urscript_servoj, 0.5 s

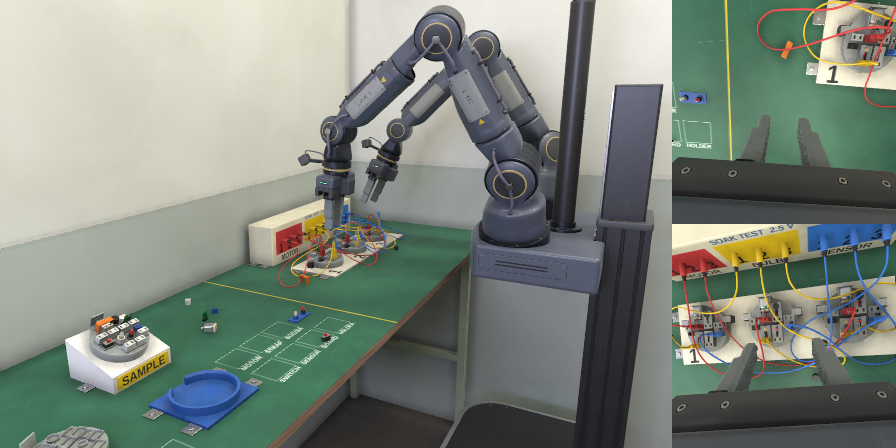R joints -44 44 -33 102 10 22 13, 527 -39 164, 37 13 -92, 0 -99 -15, 60. L joints 5 24 -6 104 -23 46 3, 459 306 172, 9 0 -100, -1 -100 0, 30. Torso joints 536. Base. Camera -167 1399 483, 48 -84 -24, -87 -49 -1
servoj([-0.7763, 0.7762, -0.5699, 1.7851, 0.1706, 0.3796, 0.2195]) # right
rq_move(116) # right
servoj([0.0945, 0.4177, -0.1029, 1.8127, -0.4026, 0.7968, 0.0599]) # left
rq_move(186) # left
set_torso([0.536])
set_base([0.000, 0.000, 0.0000])

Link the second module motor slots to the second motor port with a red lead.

servoj([-0.7289, 0.4886, -0.7008, 2.0636, 0.0757, 0.4004, 0.0379]) # right
servoj([0.0936, 0.4180, -0.1032, 1.8123, -0.4033, 0.7968, 0.0611]) # left
set_base([0.000, 0.000, -0.0001])
